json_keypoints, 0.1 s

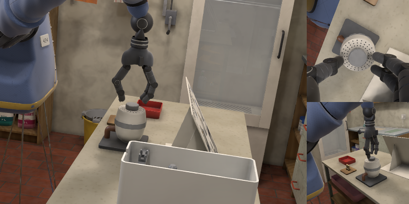R 508 -168 964, 0 0 -100, 93 36 -1, 58, tips 0 -41 177, 15 40 178, -15 40 178. Camera 623 -1886 1493, -2 95 -30, 99 6 11
{"arm": {"points": [508.9, -167.3, 1084.1, 471.8, -182.0, 964.4, 545.0, -153.8, 963.9], "thumb": [0.0, -41.3, 176.6], "index": [15.2, 39.7, 178.0], "middle": [-15.2, 39.7, 178.0]}}

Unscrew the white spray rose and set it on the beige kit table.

{"arm": {"points": [510.4, -167.4, 1064.7, 477.9, -180.3, 944.8, 542.2, -155.6, 944.5], "thumb": [0.0, -37.1, 176.6], "index": [15.2, 35.3, 178.0], "middle": [-15.2, 35.3, 178.0]}}
